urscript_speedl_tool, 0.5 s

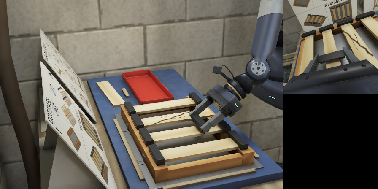R 153 517 997, -78 60 -21, -26 0 96, 79. Base. Camera 617, -1 39 92, 100 4 0

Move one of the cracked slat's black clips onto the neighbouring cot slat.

speedl(in_tool([-0.024, -0.002, 0.015, 0.00, 0.02, 0.00]), a=5)
rq_move(97)
set_base([0.000, 0.000, 0.000])
